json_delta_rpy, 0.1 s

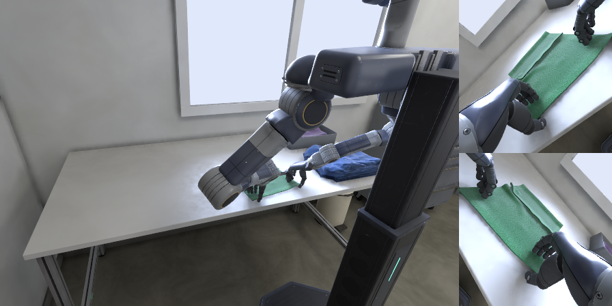R 359 -110 819, 5 2 -100, 96 27 5, 44, tips 15 17 124, 21 77 125, 4 76 125, -13 77 122, -27 78 109. L 359 112 819, 5 -1 -100, -96 27 -5, 43, tips 15 -18 125, 21 -76 125, 4 -76 126, -13 -77 122, -27 -79 109. Base. Camera -367 682 1491, 77 -45 -46, -48 -87 4

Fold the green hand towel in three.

{"right": {"position": {"x": 0.2, "y": -0.5, "z": -1.4}}, "left": {"position": {"x": -0.2, "y": 0.3, "z": -1.5}}}
